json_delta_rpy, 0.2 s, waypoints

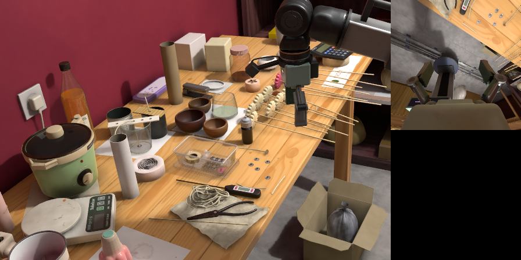R 629 -199 1005, 0 0 -100, 0 -100 0, 96. Base. Camera 812 755 1534, 4 -87 -49, -99 2 -12

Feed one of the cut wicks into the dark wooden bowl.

{"arm": {"position": {"x": 13.6, "y": -9.4, "z": -16.0}, "rotation": {"roll": 0.0, "pitch": 0.0, "yaw": -2.5}, "grip": 0.58}, "base": {"forward": 0.0, "left": -0.1, "turn_left": 0.0}}
